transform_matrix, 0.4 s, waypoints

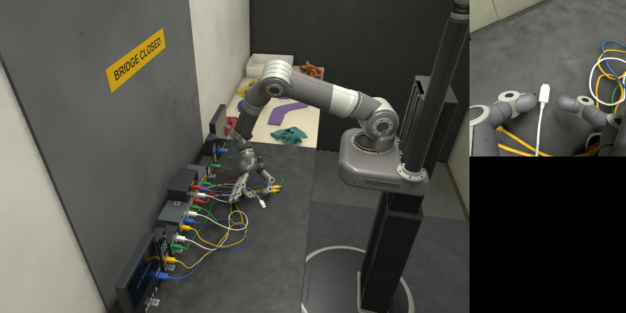R 460 98 39, -44 59 -68, 74 67 11, 26, tips 0 -26 158, 30 125 157, 0 23 160, -30 125 157. Camera 225 1206 1047, 24 -78 -58, -96 -27 -3
matrix: -0.514 0.739 -0.436 0.460 0.456 0.666 0.590 0.098 0.726 0.105 -0.679 0.039; gripper: 0.026; thumb: 0.000 -0.026 0.158; index: 0.030 0.125 0.157; middle: 0.000 0.023 0.160; ring: -0.030 0.125 0.157

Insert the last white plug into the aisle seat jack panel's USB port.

matrix: -0.504 0.761 -0.408 0.457 0.467 0.638 0.613 0.099 0.727 0.119 -0.677 0.009; ring: -0.030 0.125 0.156
